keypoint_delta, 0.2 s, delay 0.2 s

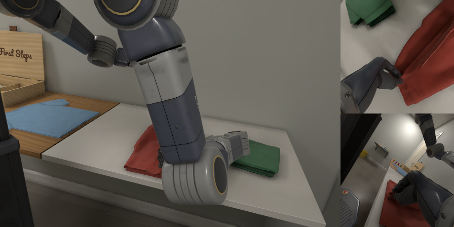R 4 416 611, -54 83 14, -80 -56 23, 0, tips 13 38 124, 22 48 125, 3 50 127, -13 47 121, -27 49 109. L 26 420 893, -54 83 15, -80 -56 23, 0, tips 17 -39 125, 22 -53 126, 8 -52 126, -13 -47 121, -27 -49 109. Base. Camera 462, 3 37 93, 100 -7 0

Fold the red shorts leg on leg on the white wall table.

R511510498500500500500500500t508537480i496478489m502487492r500499501l500500500 L507504499500500499500500499t503458477i497523489m497511494r500499501l500500500 B500500500
